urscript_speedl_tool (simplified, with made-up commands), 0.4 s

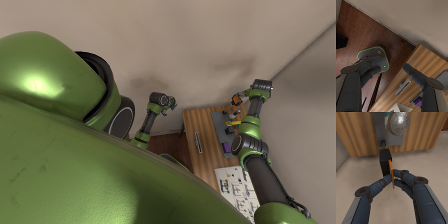R 506 732 473, -18 93 31, -97 -13 -18, 0, tips 0 -7 144, 12 8 146, -12 9 146. L 5 796 390, 0 100 0, 84 1 54, 46, tips 0 32 145, 12 -31 146, -12 -31 147. Base. Camera 1029, 0 90 43, 100 0 0

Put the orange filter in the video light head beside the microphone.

right: speedl(in_tool([0.002, 0.002, 0.002, 0.01, 0.01, 0.00]), a=5)
right: rq_move(255)
right: set_thumb([0.000, -0.002, 0.003])
right: set_index([0.000, 0.000, -0.003])
right: set_middle([0.000, 0.000, 0.000])
left: speedl(in_tool([0.000, 0.000, 0.000, 0.00, 0.00, 0.00]), a=5)
left: rq_move(161)
left: set_thumb([0.000, 0.000, 0.000])
left: set_index([0.000, 0.000, 0.000])
left: set_middle([0.000, 0.000, 0.000])
set_base([0.000, 0.000, 0.000])
